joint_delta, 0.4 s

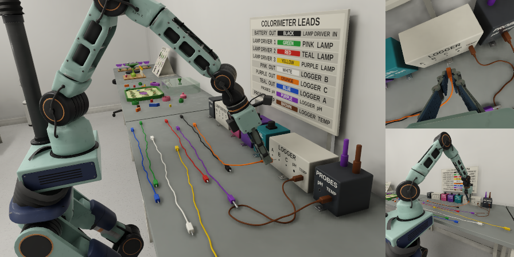R joints 32 32 8 104 9 20 -25, 590 -222 863, 42 -5 -91, -14 -99 0, 13. Torso joints 283. Base. Camera 160 -967 1266, 25 91 -33, 95 -29 -7

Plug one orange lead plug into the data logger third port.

R541544545467493501429487 B500500500
